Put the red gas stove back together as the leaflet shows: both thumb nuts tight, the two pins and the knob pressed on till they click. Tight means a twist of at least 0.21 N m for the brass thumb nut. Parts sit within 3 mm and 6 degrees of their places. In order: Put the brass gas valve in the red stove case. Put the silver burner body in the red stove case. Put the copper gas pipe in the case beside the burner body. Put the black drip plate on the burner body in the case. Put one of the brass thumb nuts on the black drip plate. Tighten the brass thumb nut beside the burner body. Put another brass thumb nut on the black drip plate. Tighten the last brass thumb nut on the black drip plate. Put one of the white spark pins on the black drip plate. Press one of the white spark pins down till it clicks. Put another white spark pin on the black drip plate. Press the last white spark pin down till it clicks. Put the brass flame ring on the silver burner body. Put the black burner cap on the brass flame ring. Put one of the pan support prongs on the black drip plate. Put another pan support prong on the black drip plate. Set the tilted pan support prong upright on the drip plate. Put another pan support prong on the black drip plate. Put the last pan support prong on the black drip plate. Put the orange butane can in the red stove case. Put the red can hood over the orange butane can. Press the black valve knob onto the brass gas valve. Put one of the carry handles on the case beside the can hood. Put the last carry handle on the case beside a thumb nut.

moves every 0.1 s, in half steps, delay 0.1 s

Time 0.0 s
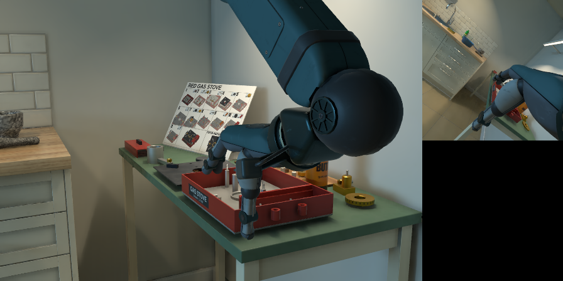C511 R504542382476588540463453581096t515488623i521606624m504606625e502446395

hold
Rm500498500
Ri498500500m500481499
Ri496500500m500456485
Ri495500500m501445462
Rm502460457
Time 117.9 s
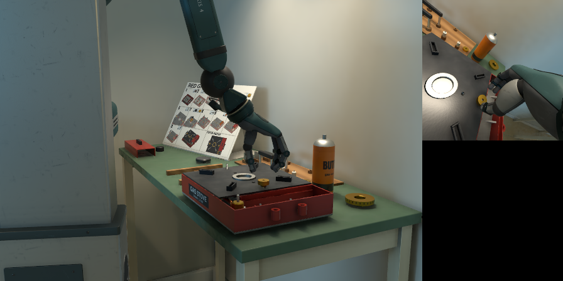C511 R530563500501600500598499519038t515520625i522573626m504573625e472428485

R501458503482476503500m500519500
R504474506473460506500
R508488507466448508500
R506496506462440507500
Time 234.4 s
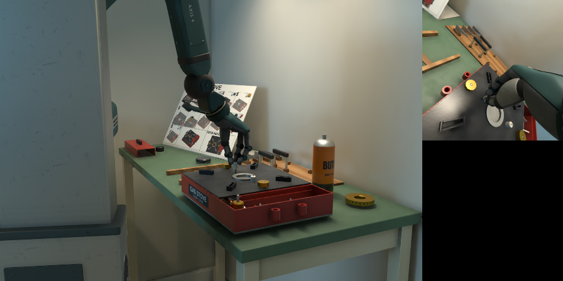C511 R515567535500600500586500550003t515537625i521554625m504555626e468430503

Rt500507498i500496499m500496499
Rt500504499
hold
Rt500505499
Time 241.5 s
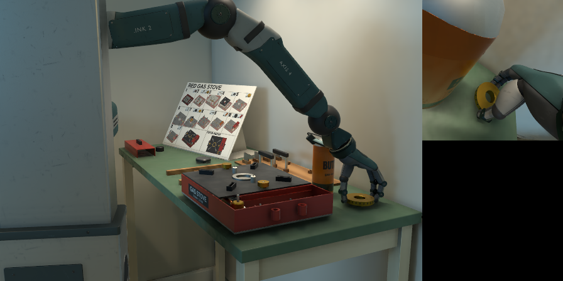C511 R594588515500600500598500521067t515506624i521588625m504587625e502477492

Rt500510500i500492500m500497499
Rt501517499i500489500m500496499
Rt501518499m500495500
Rt501518499i499489500m500494500
Rm500493500
Rm500493499
hold
R500492500
R500478500
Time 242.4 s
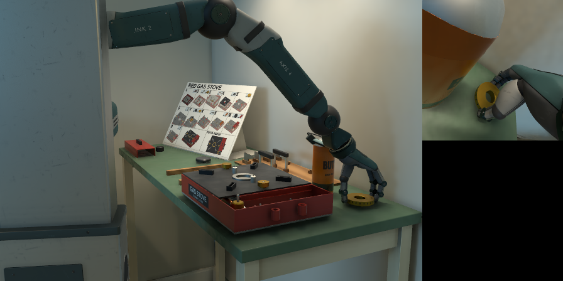C511 R594588515500600500598500521065t515507624i521587625m504587625e502476492

R500466500
R500466500
R498476499
R500486500
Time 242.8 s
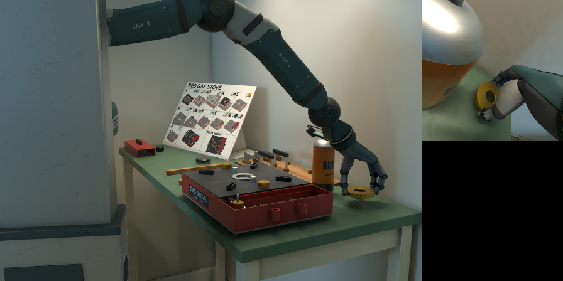C511 R594582515500600500598500521065t515507624i521587625m504587625e501471492

hold
hold
hold
R500476500
R500448500
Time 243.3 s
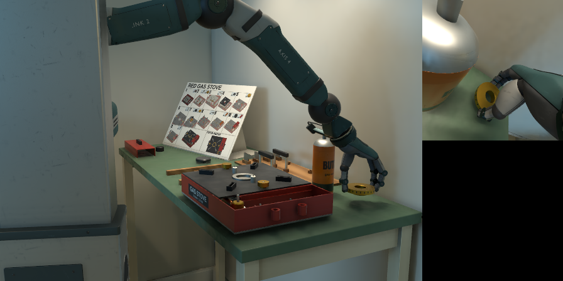C511 R594581515500600500598500521065t515507624i521587625m504587625e500470492

R498422499
R496406499
R487398502
R472402503
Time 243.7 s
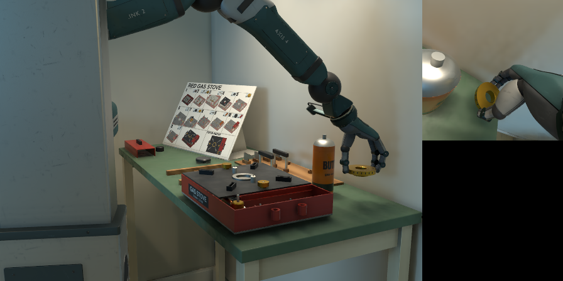C511 R593563515500600500598500521065t515507624i521587626m504587625e495456491

R441426506499498502500
R415452510499496502500
R399476514499494502500
R393492512499494502500
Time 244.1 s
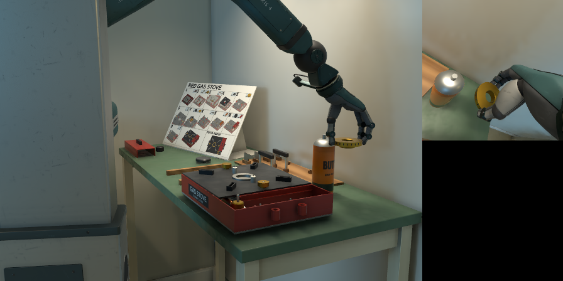C511 R579549517500600500597500523065t515507624i521587626m504587625e483439491

R391500511501494503500
R393502514501494503500
R393500514499492502500
R390500515499492502500
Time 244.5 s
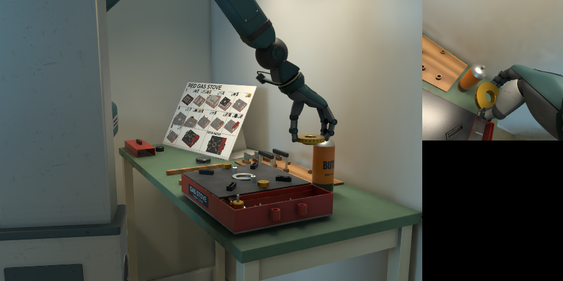C511 R559549519500600501596500527065t515507624i521587626m504587625e474431491

R393502514501492503500
R393506514499490502500
R396520515499490502500
R407538514501490503500
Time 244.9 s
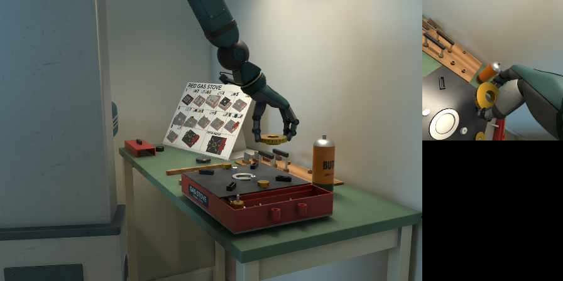C511 R532549521500600501594500534064t515507624i521587626m504587625e462422491

R434562510t499518499
R462580507499496502500
R482574505
R492554504
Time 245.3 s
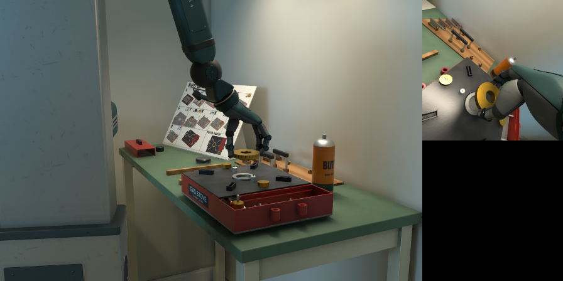C511 R520561523499600501593500538064t514507624i521586626m504587625e467426495

R497526501500500500500
hold
R500500500
Rt502517499
hold
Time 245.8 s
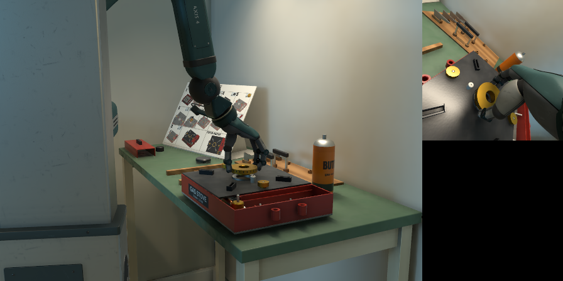C511 R519569523499600501592501538064t514507624i521586626m504587625e472431498

R499506502
R499516502
R501518503
R502514501
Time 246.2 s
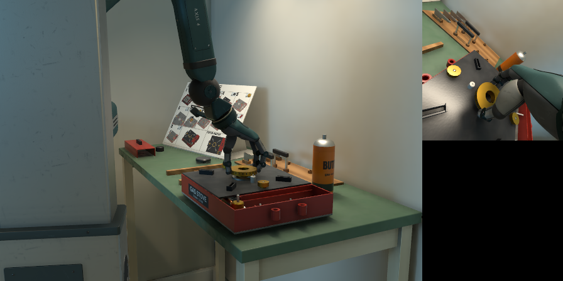C511 R519571523499600501592501539065t515507624i521586626m504587625e474434499

R498508499
R498502499
hold
R500502500
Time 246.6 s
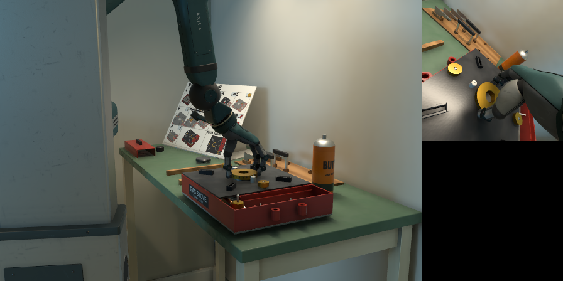C511 R520573523499600501592501539067t515506624i521587625m504588625e475434499

Rt500513500i499492500m501496500
Rt500504500i500497500m500499500
Rt500499500i500501500m500501500
Rt500497500i500503500m500503500
Rt500495500i500505500m500505500
Rt500493500i500508500m500507500
Rt500495500i500505500m500505500
Ri500502500m500502500
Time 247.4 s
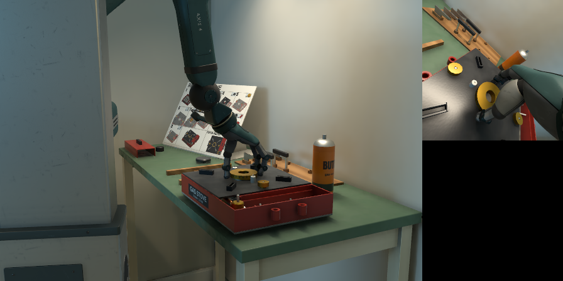C511 R519573523499600501592501539080t515499624i521595626m504594625e475435499

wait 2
R500498500500500500500t500501500
R500482500
R500464500
R500460500
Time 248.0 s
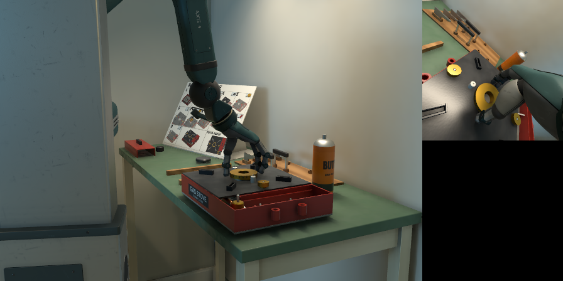C511 R520569523499600501592501539080t515499624i521595626m504595625e472432498

R500464500
R500480500
R500494500
hold
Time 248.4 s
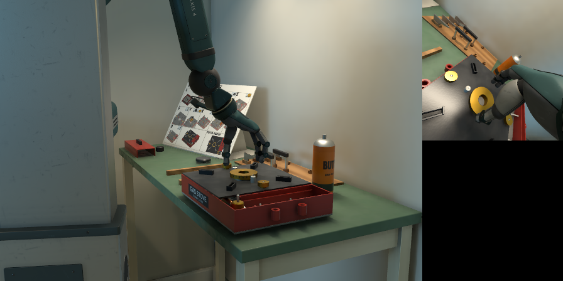C511 R520564523499600501592501539080t515500624i521595626m504595625e469428497

R500500500
R499500504t500504500i500496500m500496500
R495500523500494500500
R488500549500488500500t500502500i500499500m500499500
R479500577502482501500t500507500i500496500m500498500
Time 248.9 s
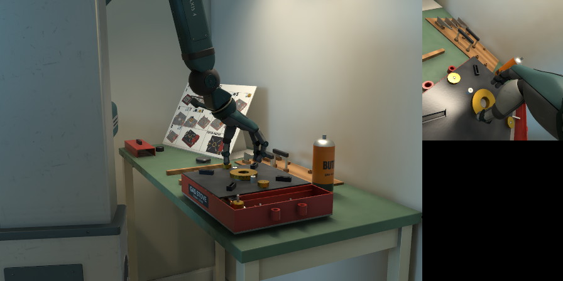C511 R518564528499600501590501543074t515503624i521592626m504591625e468428499

R474500599504480501500t500503500i500498500m500499500
R471500608504478501500t500507500i500495500m500497500
R471498610502478501500t500497500i500501500m500499500
R470498612504478501500
